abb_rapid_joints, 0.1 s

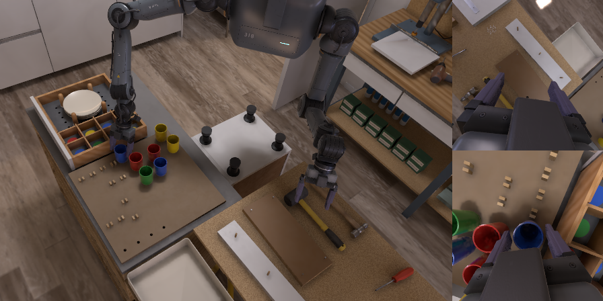R joints 24 71 -80 84 -14 -16 99, 357 -518 85, 34 -5 -94, -16 -99 0, 72. L joints 10 -3 8 110 -2 -90 -6, 559 280 355, 50 0 -87, 0 -100 0, 94. Torso joints 628. Camera 1307 22 1443, -63 -5 -78, -22 97 11
T_ROB_R: MoveAbsJ [24.1,71.2,-79.9,84.2,-14.1,-16.1,98.8], vmax, fine, tool0;
T_ROB_R: g_MoveTo 72.4;
T_ROB_L: MoveAbsJ [10.1,-3.1,7.8,110.3,-2.5,-90.3,-5.8], vmax, fine, tool0;
T_ROB_L: g_MoveTo 94.0;
Set_torso [628.1];

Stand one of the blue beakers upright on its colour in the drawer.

T_ROB_R: MoveAbsJ [24.3,71.1,-79.8,84.2,-14.9,-16.4,98.9], vmax, fine, tool0;
T_ROB_R: g_MoveTo 50.4;
